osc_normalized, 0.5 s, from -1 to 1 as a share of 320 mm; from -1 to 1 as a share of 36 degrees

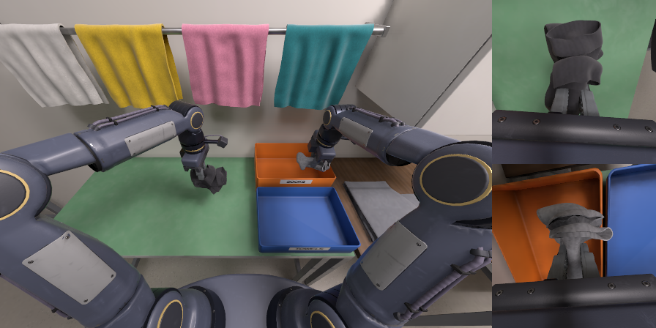R 519 -265 169, 20 0 -98, -98 3 -20, 17. L 434 154 188, 0 0 -100, -100 10 0, 14. Base. Head 0 45. Camera 54 0 622, 71 0 -71, 0 -100 0

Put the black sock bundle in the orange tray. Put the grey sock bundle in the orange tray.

[0.136, -0.020, -0.123, -0.007, 0.014, 0.032, 0.82, 0.000, 0.000, 0.000, 0.000, 0.000, 0.000, 0.85, 0.000, 0.000, 0.000, 0.000, 0.000]
